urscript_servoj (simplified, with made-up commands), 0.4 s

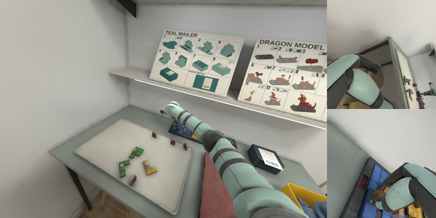R joints 69 55 -41 49 64 -99 105, 660 -514 44, -4 -2 -100, 36 -93 1, 5, tips 13 28 104, 13 53 105, 6 37 56. L joints -58 9 37 137 155 -80 46, 164 295 115, 35 -92 15, -85 -24 47, 81, tips 13 10 103, 18 -89 104, 3 -90 105. Torso joints 165. Base. Head -33 18. Camera 195 -51 525, 71 -51 -49, -52 -84 12
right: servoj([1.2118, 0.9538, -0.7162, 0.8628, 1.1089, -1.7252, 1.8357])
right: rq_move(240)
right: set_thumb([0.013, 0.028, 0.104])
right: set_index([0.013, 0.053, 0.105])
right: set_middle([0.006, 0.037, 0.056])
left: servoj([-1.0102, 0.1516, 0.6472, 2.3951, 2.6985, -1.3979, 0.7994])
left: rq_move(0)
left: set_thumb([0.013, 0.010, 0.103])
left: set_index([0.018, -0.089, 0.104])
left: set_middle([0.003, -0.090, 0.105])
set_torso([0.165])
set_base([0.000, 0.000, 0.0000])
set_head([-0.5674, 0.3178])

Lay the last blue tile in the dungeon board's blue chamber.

right: servoj([1.2036, 0.9500, -0.7158, 0.8585, 1.1025, -1.7042, 1.8296])
right: rq_move(255)
right: set_thumb([0.013, 0.033, 0.103])
right: set_index([0.013, 0.048, 0.104])
right: set_middle([0.006, 0.037, 0.055])
set_base([0.000, 0.000, -0.0001])
